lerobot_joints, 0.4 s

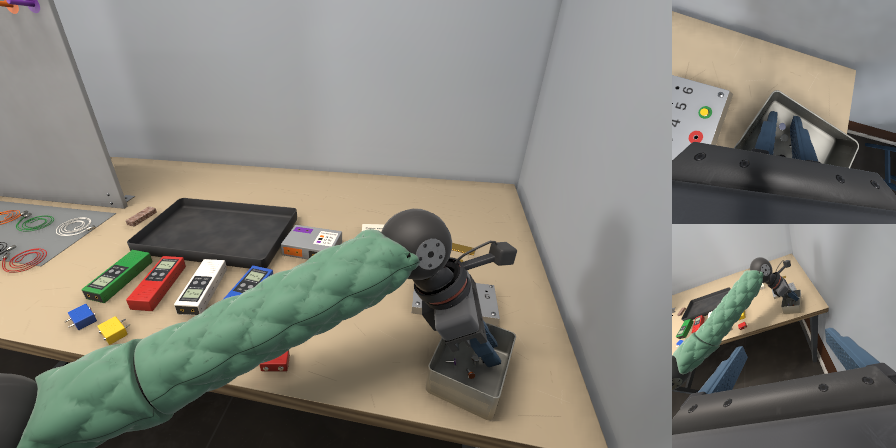R joints -1 26 -13 139 -136 68 -10, 573 -110 275, 57 66 -49, 74 -67 -3, 110. L joints 22 2 -3 85 20 -76 150, 896 170 33, 47 -31 -83, -56 -83 0, 20. Torso joints 845. Camera 559 -88 479, 33 79 -52, 92 -40 -3
{"right_j1.pos": -1.3, "right_j2.pos": 25.8, "right_j3.pos": -12.9, "right_j4.pos": 139.5, "right_j5.pos": -135.8, "right_j6.pos": 67.7, "right_j7.pos": -10.0, "right_grip.pos": 100, "left_j1.pos": 21.6, "left_j2.pos": 2.1, "left_j3.pos": -3.2, "left_j4.pos": 84.9, "left_j5.pos": 20.4, "left_j6.pos": -76.3, "left_j7.pos": 149.6, "left_grip.pos": 18, "t1.pos": 844.8}

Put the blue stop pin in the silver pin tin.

{"right_j1.pos": -1.3, "right_j2.pos": 25.8, "right_j3.pos": -12.9, "right_j4.pos": 139.5, "right_j5.pos": -135.8, "right_j6.pos": 67.7, "right_j7.pos": -10.0, "right_grip.pos": 100, "left_j1.pos": 22.0, "left_j2.pos": 2.0, "left_j3.pos": -3.0, "left_j4.pos": 86.4, "left_j5.pos": 20.2, "left_j6.pos": -78.2, "left_j7.pos": 150.2, "left_grip.pos": 18, "t1.pos": 844.8}
